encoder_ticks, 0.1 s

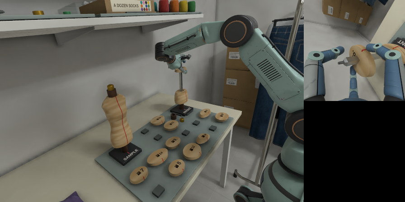R joints -9 23 74 -64 77 -62, 595 -122 330, 22 -83 -51, 11 54 -83, 63, tips 0 -35 146, 37 18 146, -38 18 146. Torso joints 156. Base. Camera -63 650 569, 72 -55 -41, -64 -76 -10
1941,2313,2885,1323,2922,1340,63,0,-35,146,37,18,146,-38,18,146,156,0,0,2048

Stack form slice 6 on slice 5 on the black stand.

1943,2331,2934,1307,2888,1405,48,0,-35,145,27,16,145,-27,16,145,156,0,0,2048
